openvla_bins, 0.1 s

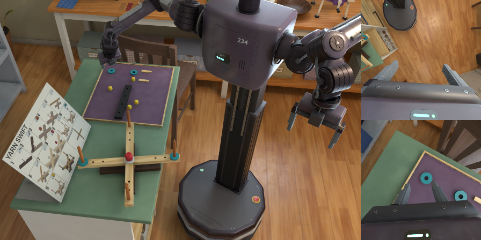R -387 -297 1916, -23 33 92, 88 -33 34, 52. L 370 42 1012, -1 69 72, 83 41 -38, 110. Base. Camera 2084, 1 -69 -72

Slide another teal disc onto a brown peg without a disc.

129 125 136 127 131 130 121 128 128 128 128 128 128 255 128 128 128
